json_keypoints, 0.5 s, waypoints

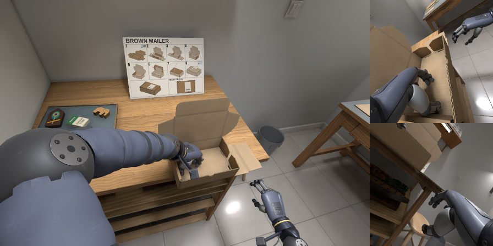R 439 -226 751, 68 -10 -73, 72 -10 68, 52, tips 15 13 125, 23 80 125, 7 80 125, -10 41 66, -21 39 60. L 558 32 847, 0 0 -100, -39 92 0, 53, tips 15 -13 124, 24 -82 126, 6 -80 125, -9 -40 66, -22 -39 60. Base. Camera 236 213 1437, 66 -28 -70, -28 -95 11
{"right": {"points": [357.7, -214.6, 838.7, 413.0, -222.6, 726.6, 464.9, -230.0, 775.8], "thumb": [14.9, 13.1, 124.5], "index": [23.5, 80.1, 125.2], "middle": [6.7, 80.0, 125.3], "ring": [-9.8, 40.6, 65.7], "little": [-21.5, 38.8, 59.6]}, "left": {"points": [558.1, 31.5, 967.4, 544.0, 65.0, 847.5, 572.6, -1.6, 847.4], "thumb": [15.2, -13.5, 124.4], "index": [23.7, -81.7, 125.6], "middle": [6.3, -80.2, 125.2], "ring": [-9.5, -39.9, 66.4], "little": [-21.5, -39.5, 59.5]}, "base": [0.0, 0.0, 0.000]}

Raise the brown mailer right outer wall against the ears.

{"right": {"points": [394.8, -212.9, 837.6, 449.5, -221.9, 725.2, 501.7, -230.2, 774.7], "thumb": [15.5, 13.9, 124.2], "index": [23.4, 80.3, 125.3], "middle": [6.7, 79.9, 125.3], "little": [-21.3, 38.8, 59.7]}, "left": {"points": [558.0, 30.9, 958.5, 542.3, 67.2, 839.5, 570.7, 0.1, 837.6], "thumb": [15.3, -13.6, 124.6], "index": [23.7, -78.7, 125.6], "middle": [6.4, -83.9, 126.3], "ring": [-9.5, -40.2, 65.9], "little": [-21.4, -39.5, 59.0]}}
